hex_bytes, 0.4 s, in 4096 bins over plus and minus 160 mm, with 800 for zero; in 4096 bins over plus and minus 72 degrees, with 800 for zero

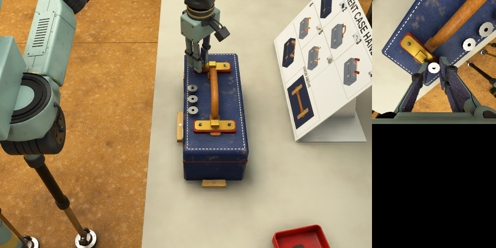R 27 675 749, 0 100 0, -73 0 -69, 23. Base. Camera 1639, -1 78 62, 100 1 0

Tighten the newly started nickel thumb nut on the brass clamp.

7F77FB8027FF8006C0AFD800800800
